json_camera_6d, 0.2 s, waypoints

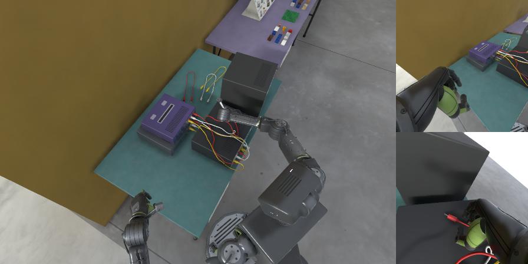R 215 -88 1504, -10 27 96, 93 -33 18, 11, tips 17 29 106, 17 66 108, 6 44 74, -10 40 66, -21 39 59. L -181 283 963, 34 24 91, 62 68 -40, 11, tips 18 -28 106, 18 -65 107, 6 -44 74, -10 -40 66, -21 -39 59. Base. Camera 1391, 0 -51 -86
{"right": {"position": [0.215, -0.088, 1.504], "rotation": [-0.361, -0.907, 0.219, 0.928, -0.325, 0.184], "gripper": 0.011, "thumb": [0.017, 0.029, 0.106], "index": [0.017, 0.066, 0.108], "middle": [0.006, 0.044, 0.074], "ring": [-0.010, 0.040, 0.066], "little": [-0.021, 0.039, 0.059]}, "left": {"position": [-0.181, 0.283, 0.963], "rotation": [0.713, -0.697, -0.081, 0.615, 0.677, -0.404], "gripper": 0.011, "thumb": [0.018, -0.028, 0.106], "index": [0.018, -0.065, 0.107], "middle": [0.006, -0.044, 0.074], "ring": [-0.010, -0.040, 0.066], "little": [-0.021, -0.039, 0.059]}, "base": [0.000, 0.000, 0.000]}

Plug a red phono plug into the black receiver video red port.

{"right": {"position": [0.215, -0.100, 1.514], "rotation": [-0.355, -0.909, 0.220, 0.930, -0.320, 0.179], "gripper": 0.011, "thumb": [0.017, 0.029, 0.106], "index": [0.017, 0.066, 0.108], "middle": [0.006, 0.044, 0.074], "ring": [-0.010, 0.040, 0.066], "little": [-0.021, 0.039, 0.059]}, "left": {"position": [-0.181, 0.283, 0.963], "rotation": [0.713, -0.696, -0.080, 0.615, 0.677, -0.404], "gripper": 0.012, "thumb": [0.018, -0.027, 0.107], "index": [0.018, -0.065, 0.107], "middle": [0.006, -0.044, 0.074], "ring": [-0.010, -0.040, 0.066], "little": [-0.021, -0.039, 0.059]}, "base": [0.000, 0.000, 0.000]}
